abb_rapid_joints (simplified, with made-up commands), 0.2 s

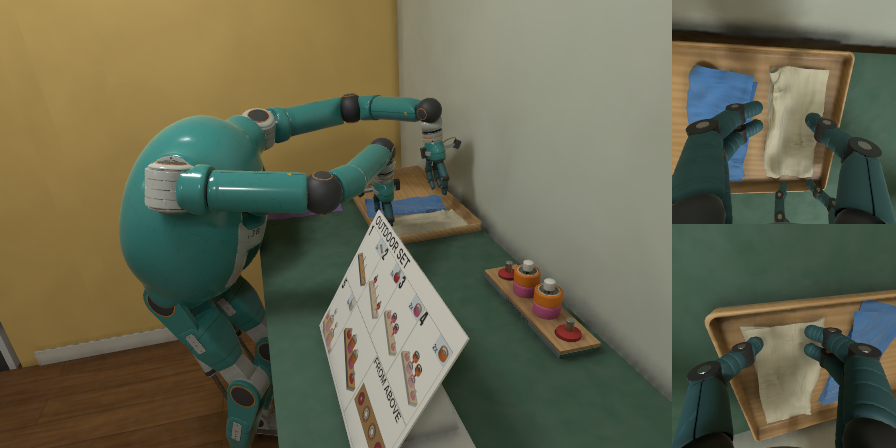R joints 106 10 -70 68 84 -79 -36, 456 198 53, -3 22 -97, -42 88 22, 45, tips 0 -32 146, 12 31 147, -12 30 147. L joints 93 69 -62 82 -94 87 -31, 607 317 114, 14 0 -99, 42 -90 6, 47, tips 0 33 146, 12 -31 147, -12 -31 146. Torso joints 419. Base. Camera 692 -1062 667, -27 86 -43, 96 25 -9
T_ROB_R: MoveAbsJ [105.5,9.8,-69.5,68.1,84.1,-79.3,-36.2], v10, fine, tool0;
T_ROB_R: g_MoveTo 45.5;
T_ROB_R: Set_thumb [0.0,-32.1,145.7];
T_ROB_R: Set_index [11.5,30.6,146.7];
T_ROB_R: Set_middle [-11.5,30.4,146.7];
T_ROB_L: MoveAbsJ [93.1,69.3,-61.6,81.7,-93.9,86.9,-31.2], v10, fine, tool0;
T_ROB_L: g_MoveTo 47.0;
T_ROB_L: Set_thumb [0.0,32.7,145.6];
T_ROB_L: Set_index [11.5,-31.2,146.8];
T_ROB_L: Set_middle [-11.5,-31.4,146.5];
Set_torso [419.2];
Set_base [0.0,0.0,0.0];

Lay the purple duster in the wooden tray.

T_ROB_R: MoveAbsJ [109.3,10.1,-68.6,70.3,85.3,-84.5,-33.0], v200, fine, tool0;
T_ROB_R: g_MoveTo 47.9;
T_ROB_R: Set_thumb [0.0,-32.6,145.7];
T_ROB_R: Set_index [11.5,32.2,146.7];
T_ROB_R: Set_middle [-11.5,32.1,146.7];
T_ROB_L: MoveAbsJ [94.0,69.9,-61.1,86.6,-92.3,89.6,-26.7], v200, fine, tool0;
T_ROB_L: g_MoveTo 48.6;
T_ROB_L: Set_thumb [0.0,33.6,145.6];
T_ROB_L: Set_index [11.5,-32.0,146.8];
T_ROB_L: Set_middle [-11.5,-32.4,146.5];
Set_base [-0.2,0.1,0.0];
